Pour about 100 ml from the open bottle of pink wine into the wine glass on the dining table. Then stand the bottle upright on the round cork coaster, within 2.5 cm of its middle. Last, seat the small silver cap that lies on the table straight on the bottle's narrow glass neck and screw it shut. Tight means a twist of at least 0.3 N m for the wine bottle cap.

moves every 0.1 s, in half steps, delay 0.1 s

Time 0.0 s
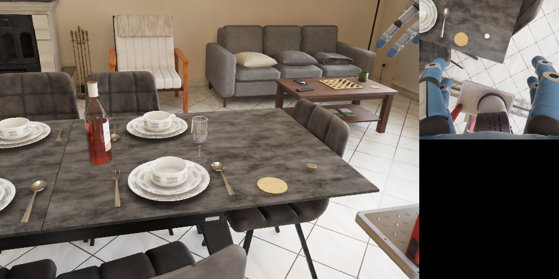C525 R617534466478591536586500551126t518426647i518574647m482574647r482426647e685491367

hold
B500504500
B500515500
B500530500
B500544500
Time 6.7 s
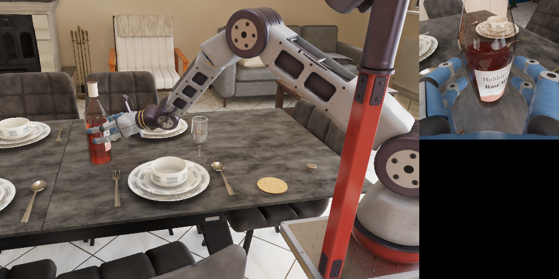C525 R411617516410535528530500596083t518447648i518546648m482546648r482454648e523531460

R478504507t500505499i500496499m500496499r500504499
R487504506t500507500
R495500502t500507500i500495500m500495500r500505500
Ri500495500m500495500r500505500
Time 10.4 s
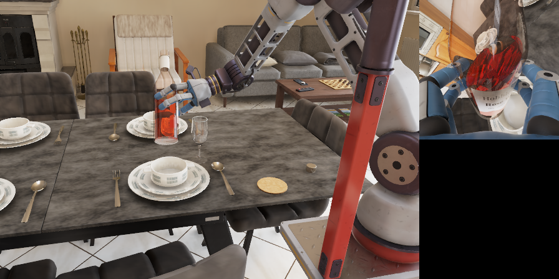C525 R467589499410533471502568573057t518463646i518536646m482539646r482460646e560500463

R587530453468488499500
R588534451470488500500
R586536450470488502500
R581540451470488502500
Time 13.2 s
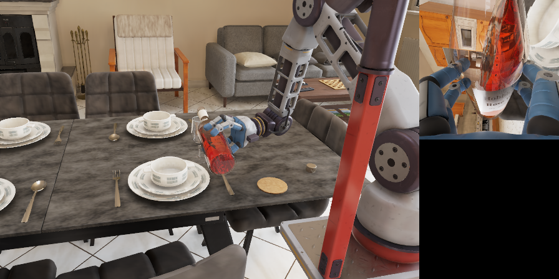C525 R501606476417506445497599514056t518464646i518537646m482540646r482461646e567513481

R501486498490500499500
R501488498490500499500
R500490500
R501494498496500499500
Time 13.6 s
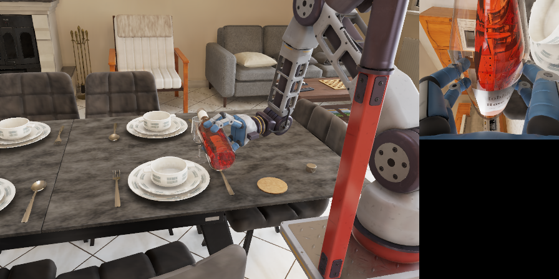C525 R501604476417503444498600508056t518464646i518537646m482540646r482461646e567513481

hold
R500496500
hold
R500496500
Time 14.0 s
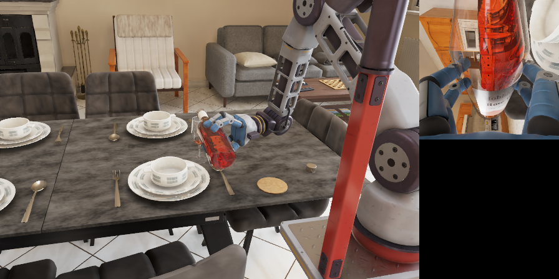C525 R501604476417503444498600507056t518464646i518537646m482540646r482461646e567513481

hold
hold
hold
hold
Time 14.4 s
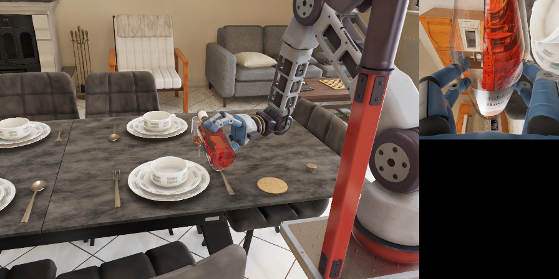C525 R501604476417503444498600507056t518464646i518537646m482540646r482461646e567513481

hold
hold
hold
hold
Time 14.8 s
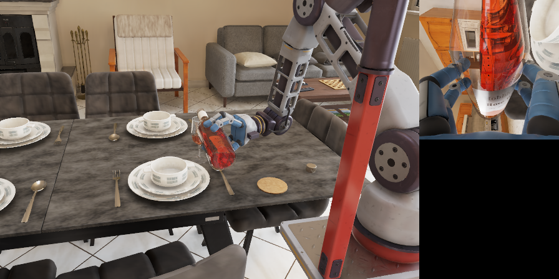C525 R501604476417503444498600507056t518464646i518537646m482540646r482461646e567513481

hold
hold
hold
hold
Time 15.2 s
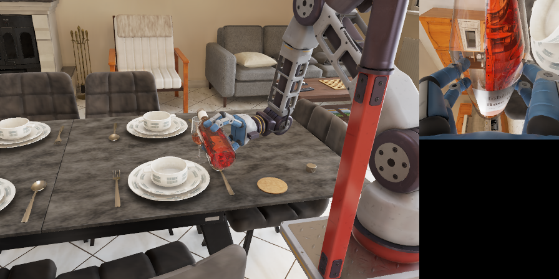C525 R501604476417503444498600507056t518464646i518537646m482540646r482461646e567513481

hold
hold
hold
hold
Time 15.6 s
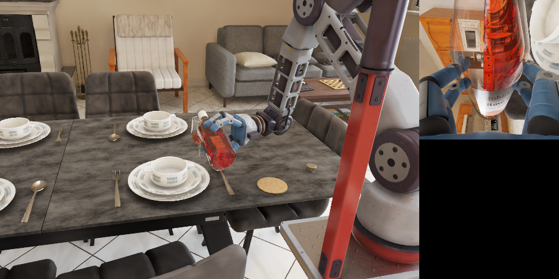C525 R501604476417503444498600507056t518464646i518537646m482540646r482461646e567513481

hold
hold
hold
hold
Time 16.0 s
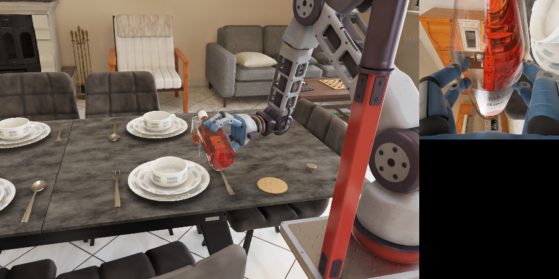C525 R501604476417503444498600507056t518464646i518537646m482540646r482461646e567513481

hold
hold
hold
hold
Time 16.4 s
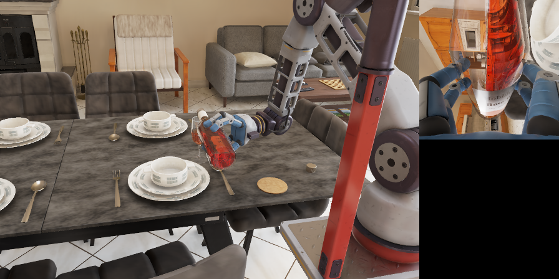C525 R501604476417503444498600507056t518464646i518537646m482540646r482461646e567513481

hold
hold
hold
hold
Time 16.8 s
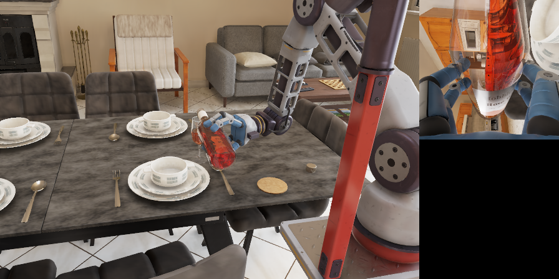C525 R501604476417503444498600507056t518464646i518537646m482540646r482461646e567513481

hold
hold
R500500500503500499500
R500504500506500500500
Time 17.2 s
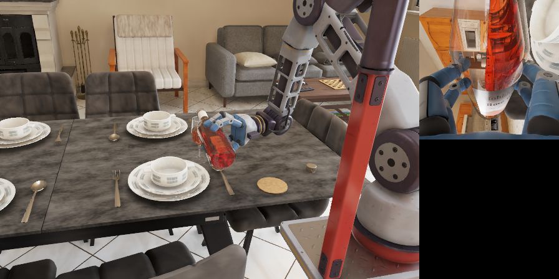C525 R501604476417503444498600508056t518464646i518537646m482540646r482461646e567513481

R499508502512500502500
R501512504518500504500
R501510504524500504500
R501506504530500506500
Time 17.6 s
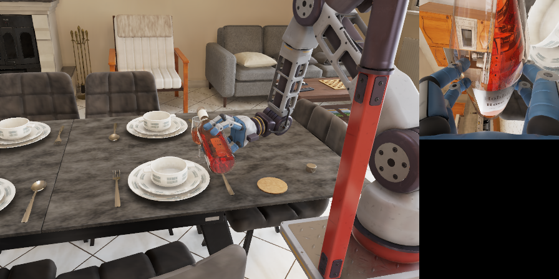C525 R501606476417506445496598517056t518464646i518537646m482540646r482461646e567513481

R502496505531498507500
R508490507533496510500
R520486505532494511500
R528490504530492511500
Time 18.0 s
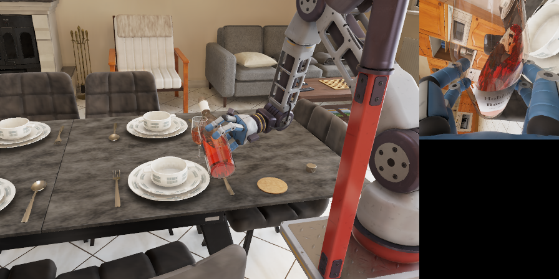C525 R503606478417514446488590542056t518464646i518536646m482540646r482461646e570509479

R537492503528490512500
R541494504527488514500
R544494503529488515500
R545496504529486515500
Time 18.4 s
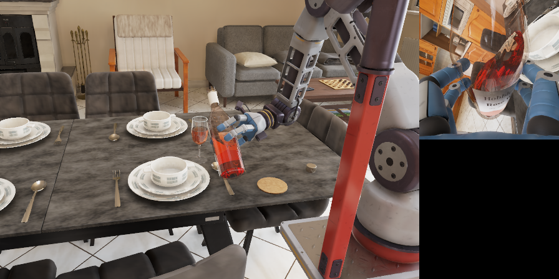C525 R510605478419517443478580556056t518464646i518536646m482540646r482461646e573508479

R546496502527486514500
R545500504527486514500
R546498502527486514500
R547500504527486514500
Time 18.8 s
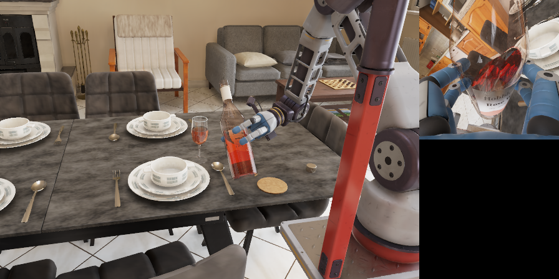C525 R519606479423521440464564568056t518464646i518536646m482540646r482461646e579506479

R545500504527486514500
R545500505529486515500
R545500504529486515500
R547502504529488515500
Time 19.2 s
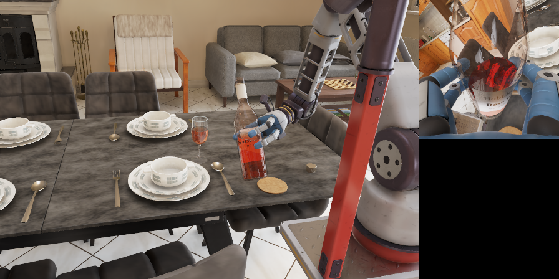C525 R529606480426525438452545575056t518464646i518536646m482540646r482461646e584505480

R547502504527488514500
R547502506527486514500
R545502505527486514500
R545504505529486515500
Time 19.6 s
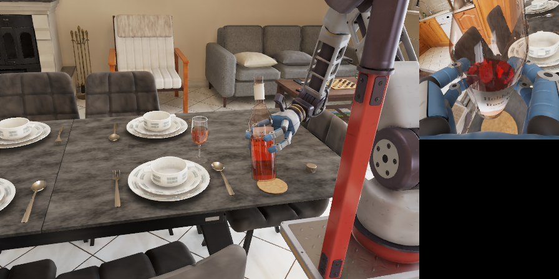C525 R538608481429530436441524577056t518464646i518536646m482540646r482460646e589504479

R541504504528488512500
R536508506524490511500
R528510504518492509500
R520516503513494507500
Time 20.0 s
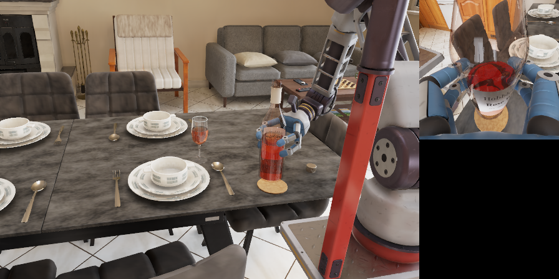C525 R547610482431536437434503575056t518464646i518536646m482540646r482460646e595503479

R510520501506496502500
R504524501
R502524501
R500522500502500501500m500450481r500547483
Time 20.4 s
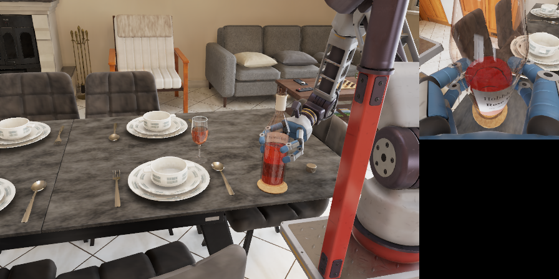C525 R548615482432536437432500573056t518464646i518536646m482540646r482460646e595507483

R500516500t500523495i500464489m500462489r500536491
R500508500t500503500i500490499m500488499r500511499
Rt500489501i500510500m500507500r500493500
Rt500487501i500513500m500510500r500491500
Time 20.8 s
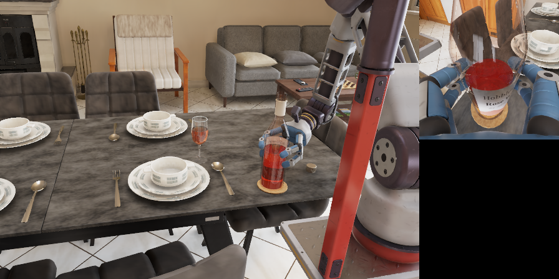C525 R548617482431536437432499573059t518462646i518537647m482540647r482459646e595508484

Rt500488500i500515500m500511500r500491500
R500502500t500495500i500508500m500506500r500495500
Rt500500499i500502500m500501500r500499500
Rt500502500i500499500
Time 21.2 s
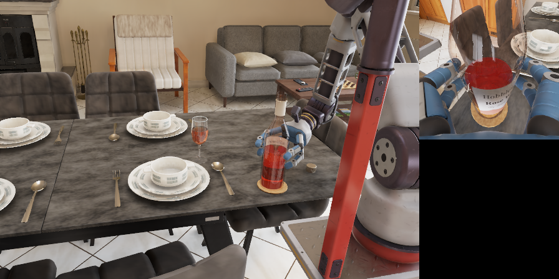C525 R548618482431536437432499574085t518449647i518551647m482550647r482450646e595508484

Rt500501500
Ri500499500
Ri500499500
hold
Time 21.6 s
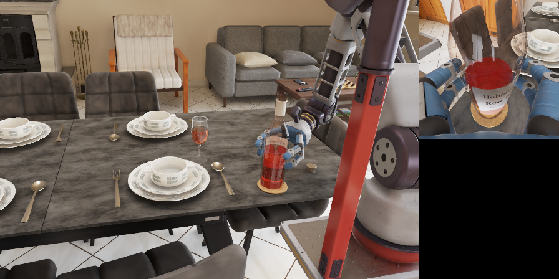C525 R548618482431537437432499574083t518451646i518550647m482550647r482451647e595508484

hold
R506498506t500496500i500504500m500504500r500496500
R512494513t500493500i500507500m500507500r500493500
R526490522t500492500i500508500m500508500r500492500
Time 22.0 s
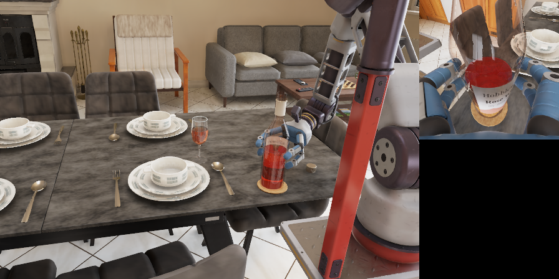C525 R549618483431537437432499574087t518449647i518551647m482551647r482449647e595508484

R535486532
R544484543501498498500
R547486553503498497500t500508500i500499500m500499500r500502500
R544496562509494493500t500511500i500495500m500495500r500506500
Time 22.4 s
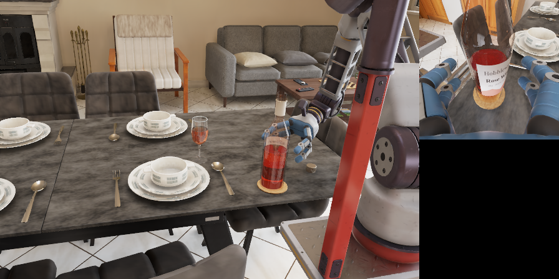C525 R558614491432538437432499573097t518444647i518557647m482558647r482443647e601508484

R538510567516488485500t500512500i500491500m500491500r500509500
R528526570528480476500i500489500m500489500r500511500
R524536568535476472500i500489500m500489500r500511500
R526540563542472471500t500502500i500489500m500489500r500512500
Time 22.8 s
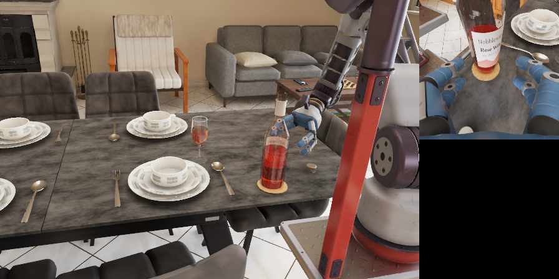C525 R565619505447557438423498564074t518456647i518546647m482546647r482455647e600509485

R532538554547470470500t500504500i500488500m500489500r500512500
R536532541551468469500t500506500i500488500m500489500r500512500
R540526529552466472500t500507500i500489500m500488500r500510500
R543516515551464476500t500508500i500495500m500495500r500505500
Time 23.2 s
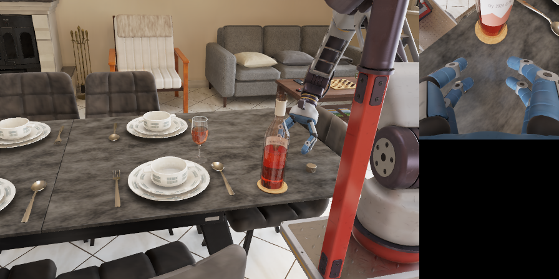C525 R573627515473584453411496545054t518462647i518532647m482533647r482468647e595504480

R545508504550464478500t500510500i500496500m500495500r500504500
R545500488552462480500t500505500r500502500
R540494476548462483500t500505500
R535488468543468488500t500505499i500491498m500491498r500509498
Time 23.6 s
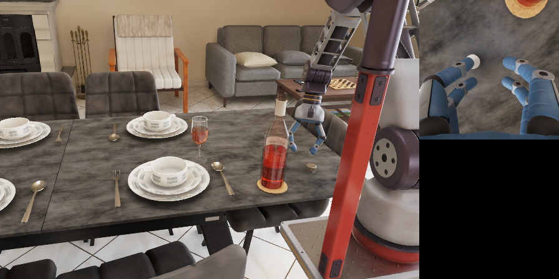C525 R582628514494598481402497519043t518470647i518529647m482529647r482472647e594493467

R527488467533474491500t500501500i500499500m500499500r500501500
R516490472524482494500t501500500m500501500r500499500
R509494480515488495500t500499501r500496501
R504496489508494496500
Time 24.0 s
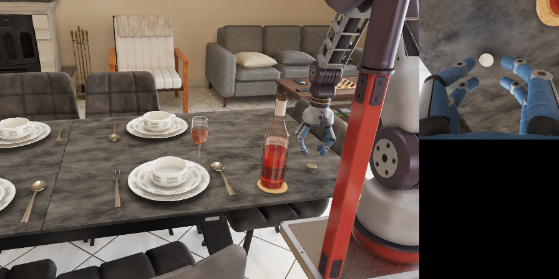C525 R586626510499600498400499506039t519472646i518527647m482527647r482474646e594487458

hold
R500500500500500500500
hold
hold
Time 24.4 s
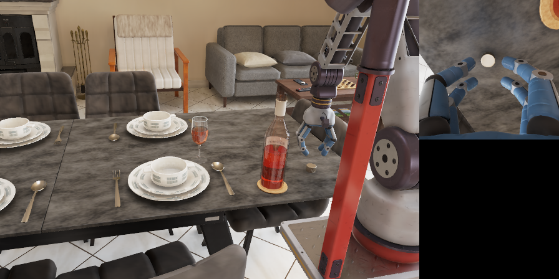C525 R587626509500600500400500504039t518472647i518527647m482528647r482472647e594485455

R502506501t500502500i500499500m500499500r500501500
R504514501
R503524503
R503534503
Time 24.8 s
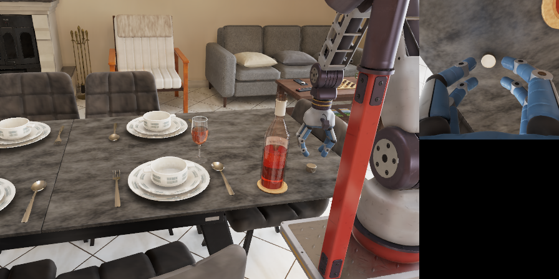C525 R587628509500600500400500504037t518474647i518527647m482527647r482473647e594486457

R504542506
R504546506499500502500
R502544505
R501540503t500503500i500498500m500498500r500502500
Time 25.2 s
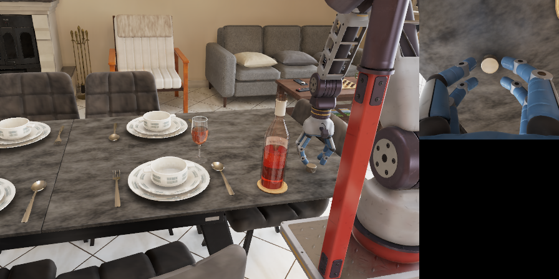C525 R588636510500600500400500504037t518474647i518527647m482527647r482473647e594490463

R500530500t500507500i500494500m500495500r500505500
R500524500t500509500i500491500m500492500r500509500
R501516498i500489500m500490500r500511500
R500512500t500506500i500494500m500495500r500505500
